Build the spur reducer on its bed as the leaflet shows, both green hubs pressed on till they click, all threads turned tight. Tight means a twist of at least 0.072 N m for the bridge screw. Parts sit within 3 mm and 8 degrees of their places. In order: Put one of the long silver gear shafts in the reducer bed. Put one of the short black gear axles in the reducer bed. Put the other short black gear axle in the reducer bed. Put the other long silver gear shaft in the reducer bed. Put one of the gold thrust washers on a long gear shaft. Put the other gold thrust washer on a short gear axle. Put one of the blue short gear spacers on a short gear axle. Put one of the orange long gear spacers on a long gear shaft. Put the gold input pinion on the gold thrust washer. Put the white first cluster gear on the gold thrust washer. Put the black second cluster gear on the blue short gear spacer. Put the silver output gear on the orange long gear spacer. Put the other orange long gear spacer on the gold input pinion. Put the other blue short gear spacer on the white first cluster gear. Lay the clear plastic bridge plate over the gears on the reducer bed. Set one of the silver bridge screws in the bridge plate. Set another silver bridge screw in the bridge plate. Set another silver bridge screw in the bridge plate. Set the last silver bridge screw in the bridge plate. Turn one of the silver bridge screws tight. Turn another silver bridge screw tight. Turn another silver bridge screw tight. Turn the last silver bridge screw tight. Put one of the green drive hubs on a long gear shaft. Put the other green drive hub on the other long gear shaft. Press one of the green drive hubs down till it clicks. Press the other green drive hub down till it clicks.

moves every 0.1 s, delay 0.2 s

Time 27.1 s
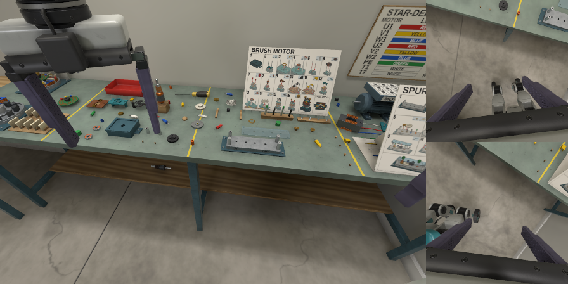C543 R596576293500600500597500525128e627513225 L452555310500600500597500525128e396501261 E486543

hold
B500500496
B500500487
B500500474
L501500500 B500500461
R501500499 B500500450
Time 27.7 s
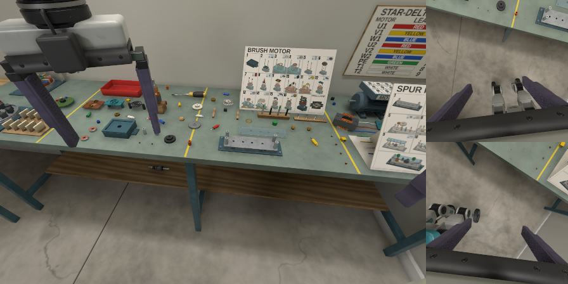C543 R596576293500600500597500525128e627513227 L452555310500600500597500525128e396501260 E486543

L501500500 B500500441
B500500434
L501500500 B500500429
R501500499 B500500426
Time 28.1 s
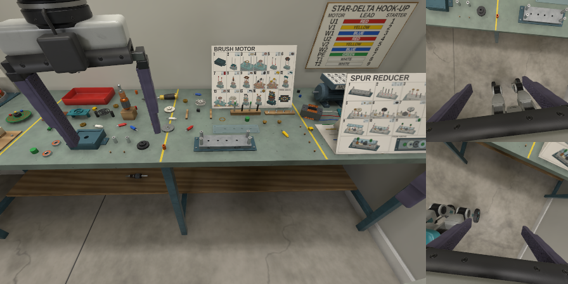C543 R596576293500600500597500525128e627513228 L452555310500600500597500525128e395501259 E486543

B500500426
R500500500 B500500428
B500500433
B500500440
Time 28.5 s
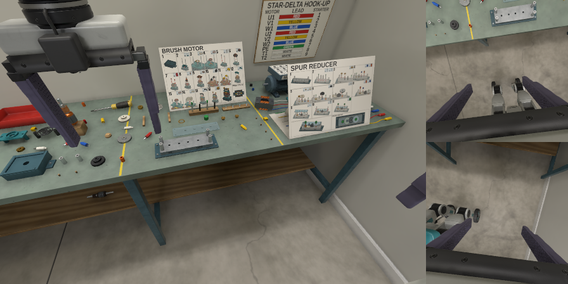C543 R596576293500600500597500525128e627513228 L452555310500600500597500525128e395501259 E486543

B500500449
L499500500 B500500459
B500500471
R499500501 L499500500 B500500485
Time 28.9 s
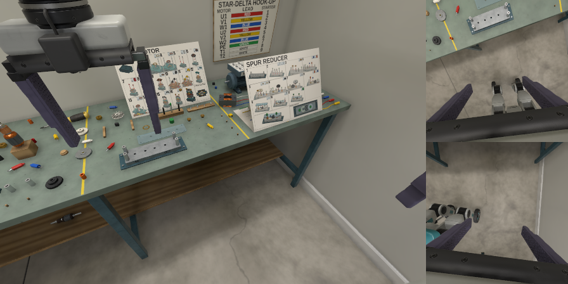C543 R596576293500600500597500525128e627513227 L452555310500600500597500525128e395501260 E486543

L499500500
R499500501
hold
hold
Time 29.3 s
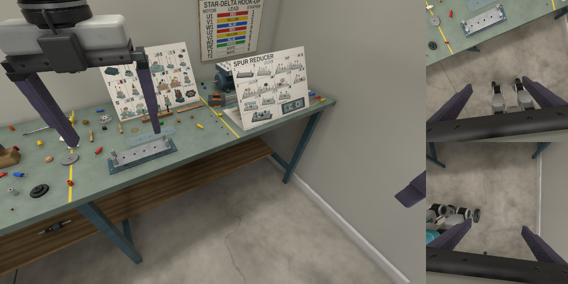C543 R596576293500600500597500525128e627513225 L452555310500600500597500525128e396501261 E486543

hold
B502500501
B508500503
B518500506
B529500510
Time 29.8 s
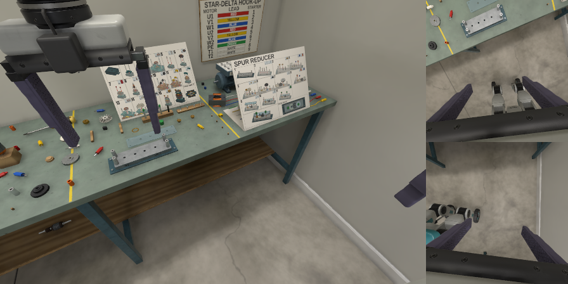C543 R596576294500600500597500525128e627514226 L452555310500600500597500525128e396501262 E486543

B538501513
B546501516
B553501518
B558501520
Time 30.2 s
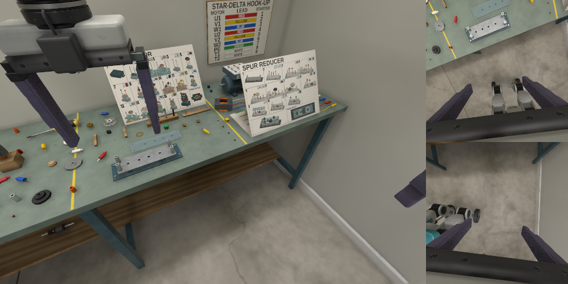C543 R596576294500600500597500525128e626514229 L452555310500600500597500525128e395501263 E486543

B562501522
R499500501 B565501523
L499500500 B567501524
B567502524
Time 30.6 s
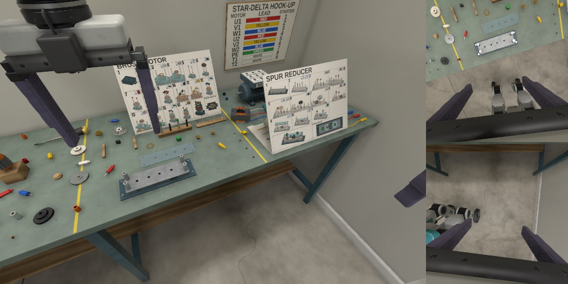C543 R596576293500600500597500525128e627514225 L452555310500600500597500525128e396501261 E486543

B564502523
B561501521
B556501519
B550501517
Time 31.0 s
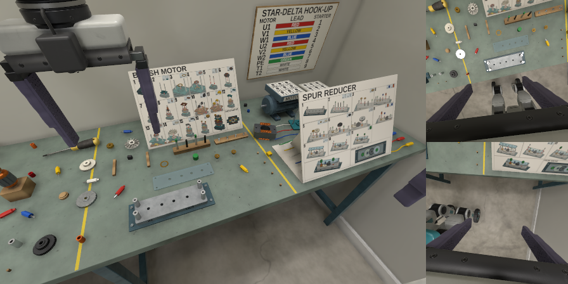C543 R596576294500600499597500525128e627513225 L452555310500600500597500525128e396501261 E486543

B542501515
R501499498 B534500512
R501500498 B524500509
B515500506
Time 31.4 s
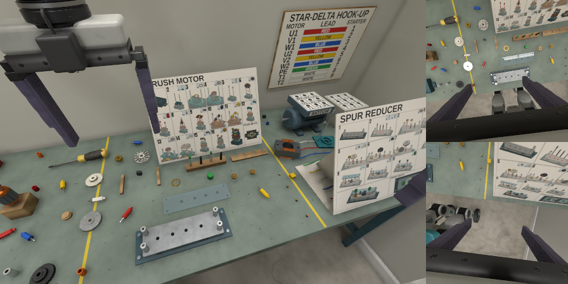C543 R596576293500600499597500525128e628513225 L452555310500600500597500525128e396501261 E486543

hold
hold
hold
L501500500
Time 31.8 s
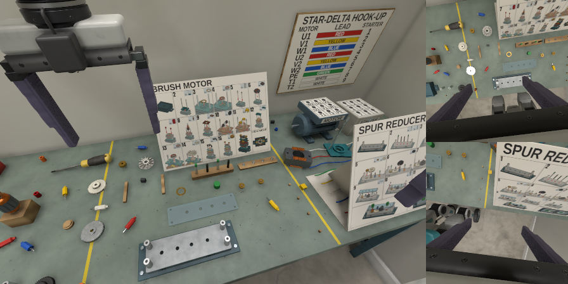C543 R596576293500600499597500525128e627513225 L452555310500600500597500525128e396501261 E486543

hold
hold
hold
hold
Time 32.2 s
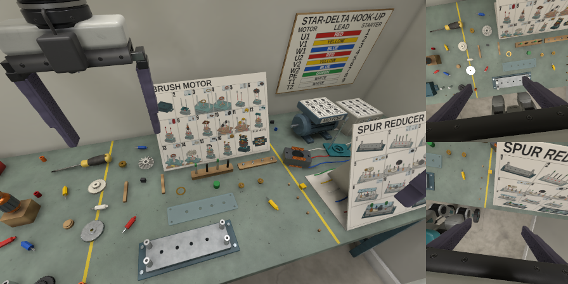C543 R596576293500600500597500525128e627513225 L452555310500600500597500525128e396501261 E486543

E509503
E530510
E551516
E558518
E543514
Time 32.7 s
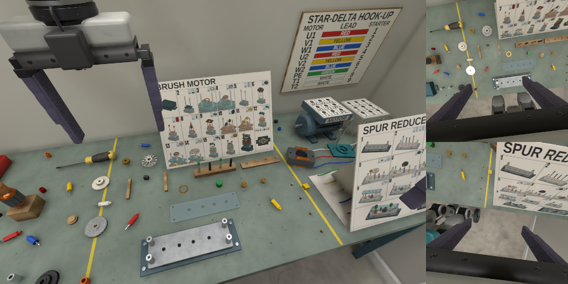C544 R599576289500600500598500521128e627513220 L455555312500600500598500521128e397501265 E488544

hold
hold
hold
hold
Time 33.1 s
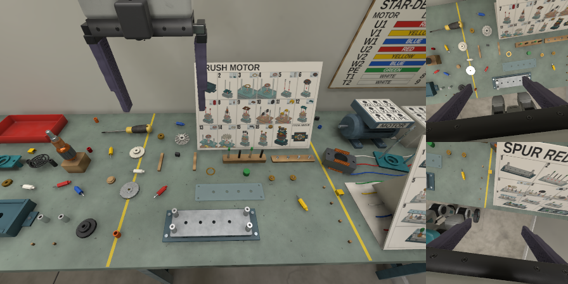C547 R609574269500600500600500502128e623512196 L472553318500600500600500502128e407499284 E499548

hold
hold
R491503509500500500460
R481507519500500500460
R471512529500500500460
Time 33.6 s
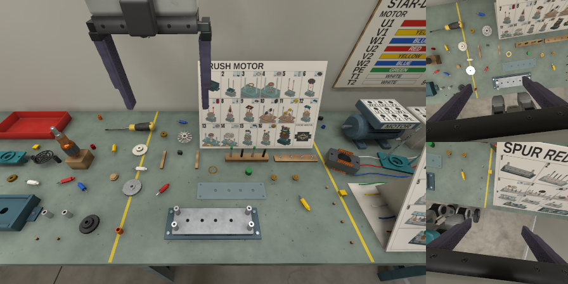C548 R609574268500600500600500500128e623512194 L474553319500600500600500500128e408499286 E500548

R464515535500500500460
R466514533500500500460
R471512529501500501460
R472511527501500501469e500562561
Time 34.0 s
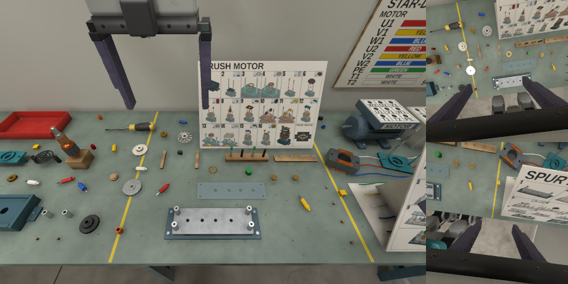C548 R598579279500600499600500500078e630519212 L474553319500600500600500500128e408499286 E500548

R467513531e489558567
R461515538e482538565
R458516541e477517561
R458516541e477504552
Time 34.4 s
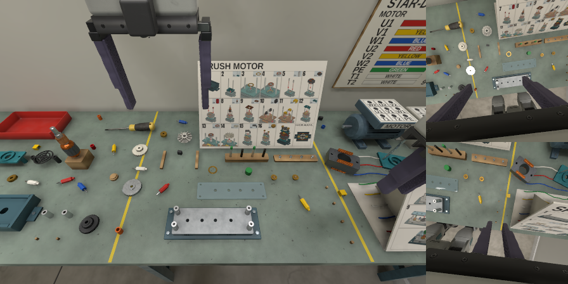C548 R582585294500600500600500500026e630544240 L474553319500600500600500500128e407499286 E500548

R458516540e477493546
R458516540e475489542
R459516541e471495540
R459517541e465502539
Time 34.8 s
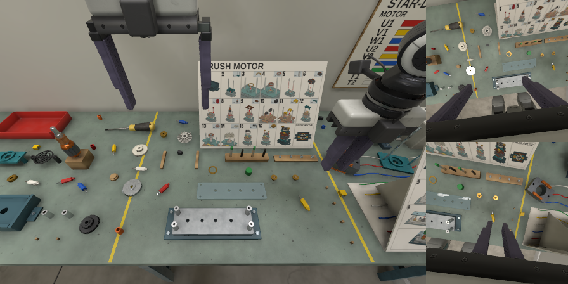C548 R566591310501600499600499500026e620548264 L474553319500600500600500500128e408499286 E500548

R459517540
R458517540
R459518540
R461519539
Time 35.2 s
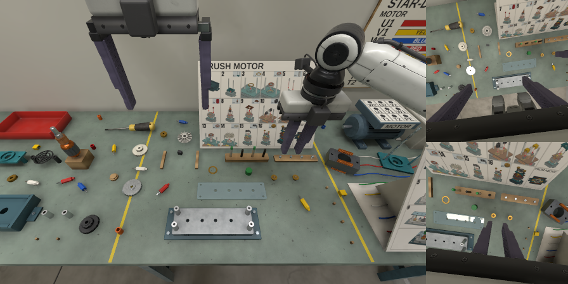C548 R546599330501600499600499500026e605548282 L474553319500600500600500500128e408499286 E500548

R470520530
R481520519
R491514509
hold
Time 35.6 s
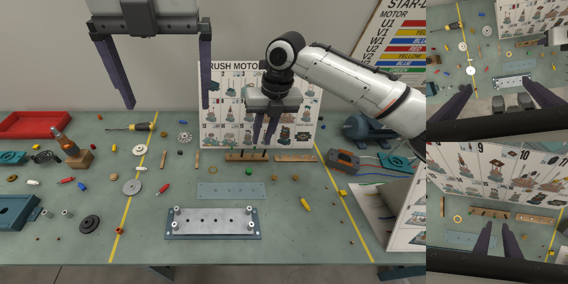C548 R531607344501600499600499500026e586550293 L474553319500600500600500500128e408499286 E500548

hold
hold
R501506500
R501512501
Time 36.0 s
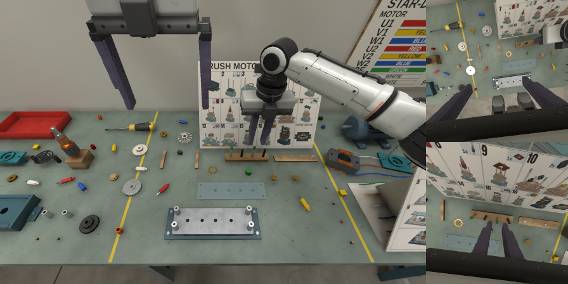C548 R529610345500600500600500500026e583551294 L474553319500600500600500500128e408499286 E500548

R500517501
R500518500
R500514500
R500509500
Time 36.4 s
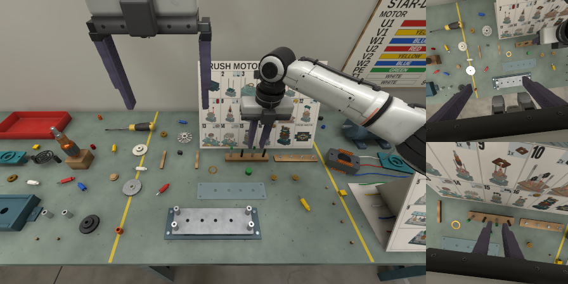C548 R530614346500600500600500500026e583554293 L474553319500600500600500500128e408499286 E500548

R500504500
hold
R500500500500500500474
hold
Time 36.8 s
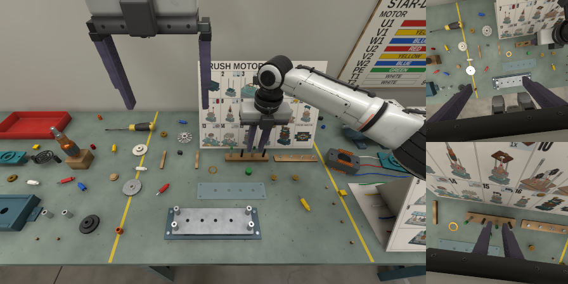C548 R530619346500600500600500501026e583556293 L474553319500600500600500500128e408499286 E500548

R500500500
hold
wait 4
R500488500
R500477499
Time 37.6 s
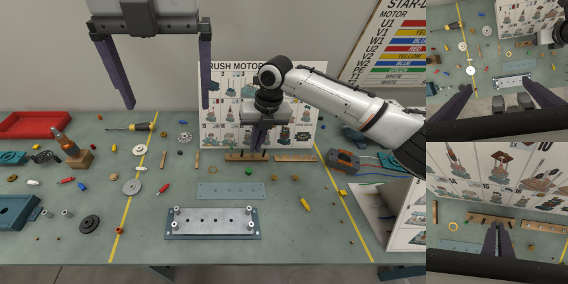C548 R530619346500600500600500501006e583556293 L474553319500600500600500500128e408499286 E500548

R497472493e504485502
R493473483 L501501501500501500460
R486481467 L505509509501508500460
R481490453 L510519519502516500460
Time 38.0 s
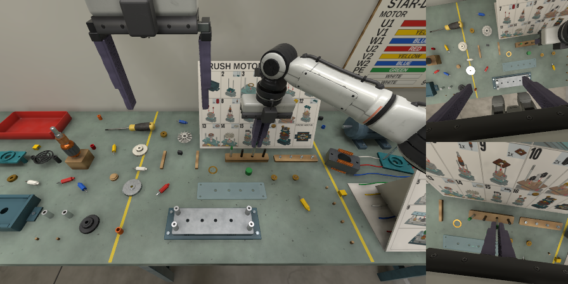C548 R530612345500600500600500500006e584552294 L474553319500600500600500500128e408499286 E500548

R478497447 L516531530503524499500
R477499446e504496499 L522539536505530499460
R477501444e499492502 L527543536505533498460
R478501444e493499503 L531544534505535497460
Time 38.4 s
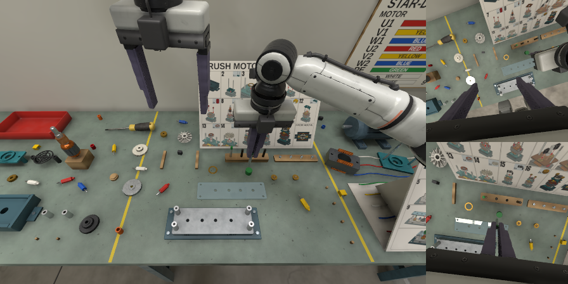C548 R521605326500600501600500501006e587552292 L478561327501600502597500478089e412504291 E500548

R477504446e490497505 L534545529505535497460
R479508450e487497506 L537545524504534497460
R485514464e488504504 L541545517504534496470
R491518479 L544545511504534495500
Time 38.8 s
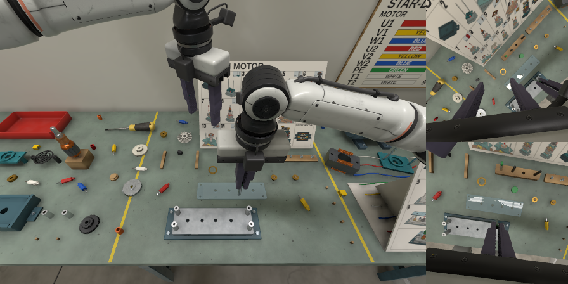C548 R513605305500600501600500501006e585550293 L489578340506600506578499437067e423517298 E500548

R496513491 L546543504503534495500
L545541499502533495500e535527500
L535536498502527495500
L521528499501518497500
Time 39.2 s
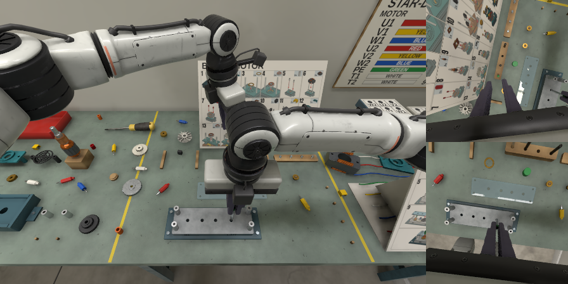C548 R508611291500600500600500500006e582552294 L507598346514599505536499407026e438531301 E500548

L510515500501509498500
hold
L500500500
hold
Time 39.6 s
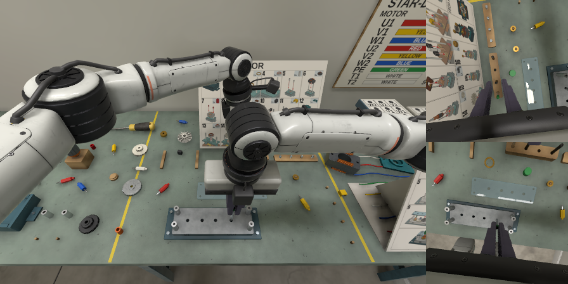C548 R507611291500600500600500500006e582552294 L520612345520598499501499400026e447539300 E500548

L500501500500500500500
R501501499 L499506501
R501501498 L499512502
R500504498 L500517502
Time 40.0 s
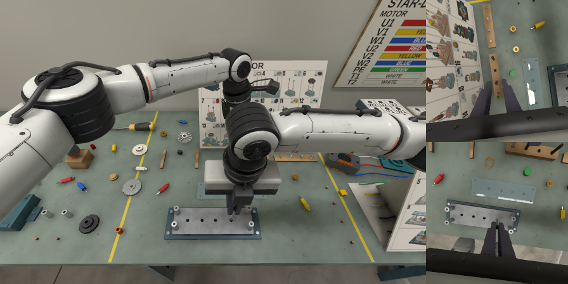C548 R507611291500600500600500501006e582552294 L520612346521598500500500400026e447539300 E500548

R500506499 L500520501
R500508500 L500516500
R500509500 L500509500
R501508501 L500504500
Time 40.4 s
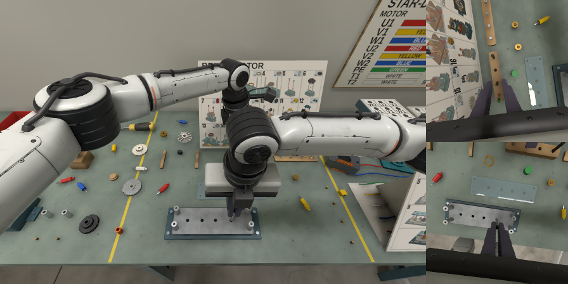C548 R508612291500600500600500501006e582553294 L520618346521598500500500400026e448543299 E500548

R500506501
R500506501
R501506500
R501504500
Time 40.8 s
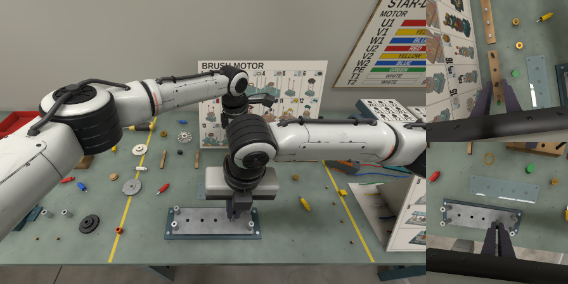C548 R507616291500600500600500501006e583555293 L520622346521598500500500400026e448545299 E500548

hold
L500500501500500500474
hold
hold
hold
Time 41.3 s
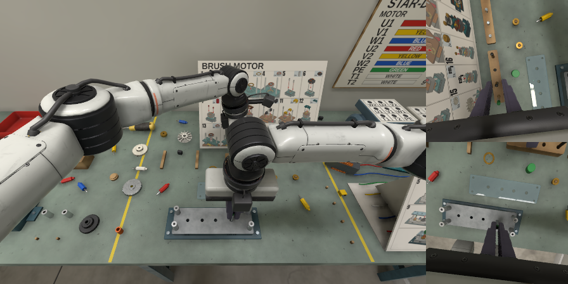C548 R507617291500600500600500501006e583555293 L520622346521598500500500400026e448545299 E500548

hold
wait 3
R501504501500500499512
hold
hold
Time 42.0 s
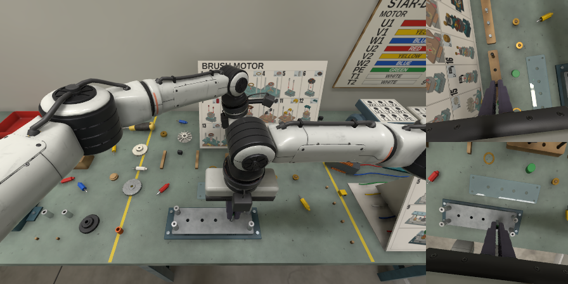C548 R507617291500600500600500501006e583555293 L520622346521598500500500400006e448545299 E500548

hold
hold
hold
R500492499 L500494500
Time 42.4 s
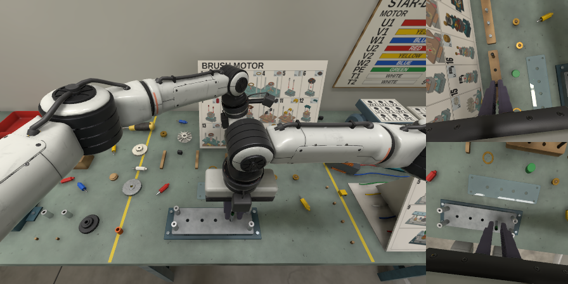C548 R508618291500600500600500501018e582556293 L520622346521598500500500400006e448545299 E500548

R500480499 L500481500
R509477497 L497470496500501500500e490481503
R527484492 L493466487500503500500e480476504
R537493488 L486471475500504500500
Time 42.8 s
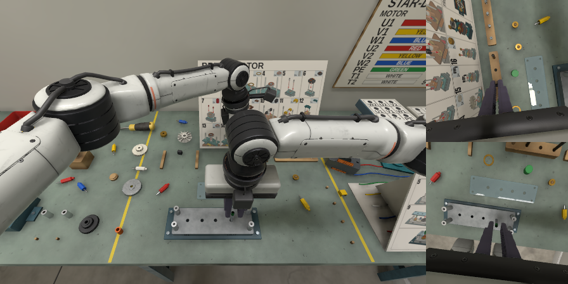C548 R508612291500600500600500501018e582554294 L520616346521598500500500400006e448543299 E500548

R536500488 L478481462499505500500
R528503491 L472490453499506500500
R514502496 L468496447498507500500
L467499443498507500500e453493492
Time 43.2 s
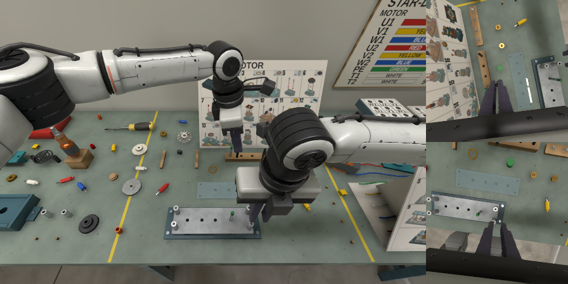C548 R523609286500600500600500501018e596551288 L512605333521598500494501400006e433534301 E500548

L466501443499507500500
L467504444499508501500
L468510445498507501500
L473517453498506501500
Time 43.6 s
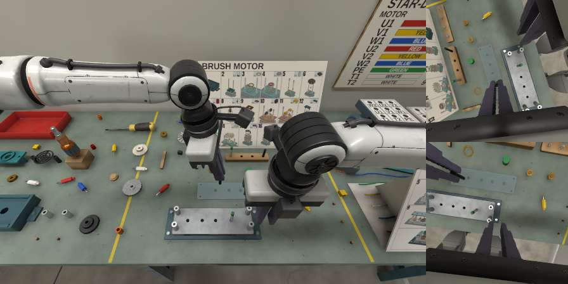C548 R525610286500600500600500501018e600552285 L498605309521598498483502401006e412531297 E500548

R500500500 L483524470499505500500
L492523486499503500500
L497513494
hold
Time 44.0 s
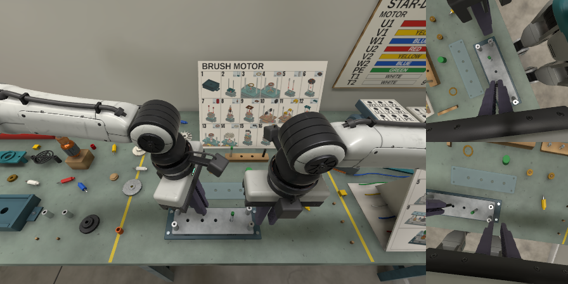C548 R525610286500600500600500501018e599552285 L488613292521598495475500403006e400535293 E500548

hold
hold
L499504500
L499507500e500501500
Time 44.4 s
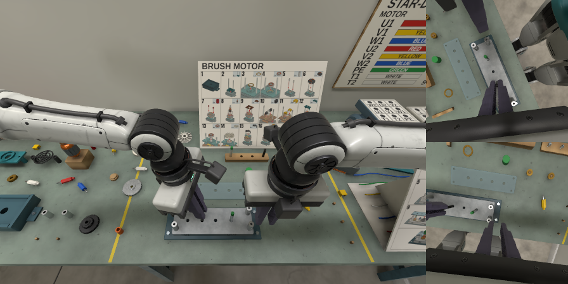C548 R525610286500600500600500501018e599552285 L488615291521598494475500403006e400537293 E500548

L499509500e503500501
Re500502500 L500510500e502503501
L500510500
L500508500
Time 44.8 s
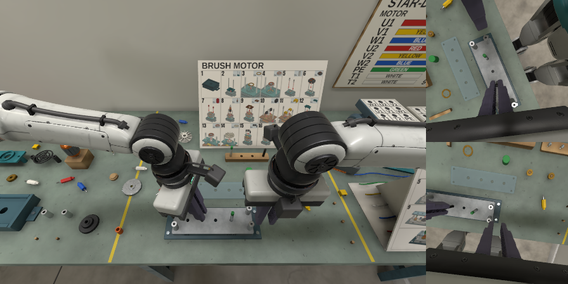C548 R525610286500600500600500501018e599551285 L488617291521598494475500403006e400536293 E500548

hold
L500501500
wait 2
L500500500500501500512
hold
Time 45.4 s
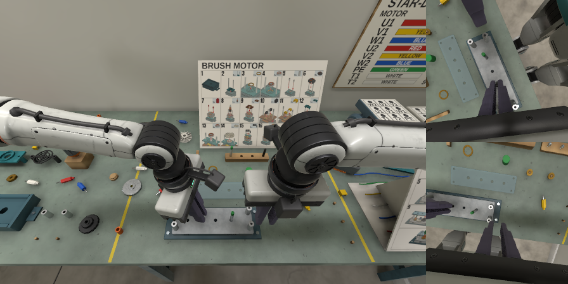C548 R525610286500600500600500501018e599552285 L488620291521598494475500403006e400539293 E500548

hold
hold
hold
hold
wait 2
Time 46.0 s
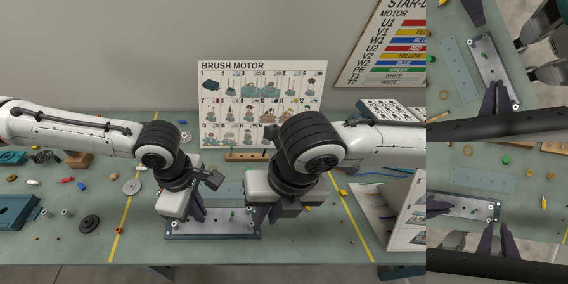C548 R525610286500600500600500501018e599552285 L488620291521598494474500403006e400539293 E500548

R502500507500497500508 L500494501500499501500
R504500518500492500500 L499484501500497501500
R508500533500485500500e507492497 L498479508501487504508
R511500547500477500500e506490498 L494482518501471509500
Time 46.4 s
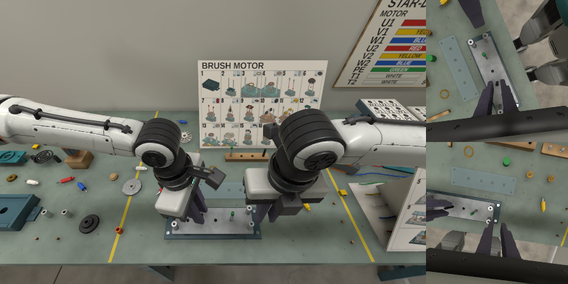C548 R525610287500600500600500502018e600551285 L488619291520598494475500403018e401538293 E500548

R513500555500473500500 L493487527500461511500
R513499557501472500500 L491492530498458512500
R513499557501472500500 L491495530496457512500
R513499558501472500500 L492497530494457512500e522492507
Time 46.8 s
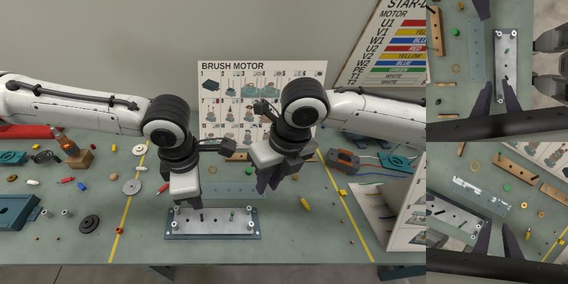C548 R530610309500600499593500538026e601548285 L485611300508600501520500402026e405532295 E500548

R513500558501472500500 L494497530493458510500
R513502556501472500500 L498497529492458509500
R511505548501476500500 L503497527490457507500
R507510533502482500500 L508497527489457505500
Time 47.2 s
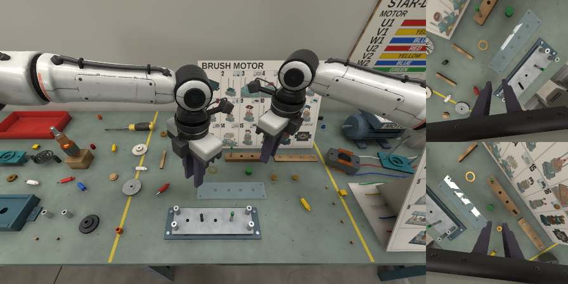C548 R535610331500600499572501569026e597546288 L482610312494600493571499429026e415529298 E500548

R504510518502489500500 L512496526489458503500e526509505
R501506507 L516496525488458502500e525509502
R500501502501499499500 L521496525488457500500e524511502
L525497524489457497500
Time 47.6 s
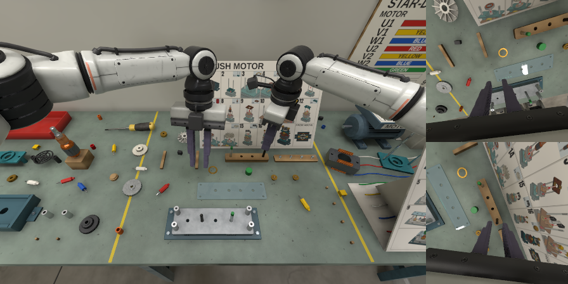C548 R539614346500600499551501586026e591547291 L485608323497596472599499487026e426533300 E500548

L528496524490457495500
L529497523491457494500
L530497524492457492500
L530498525493457490500e476509500
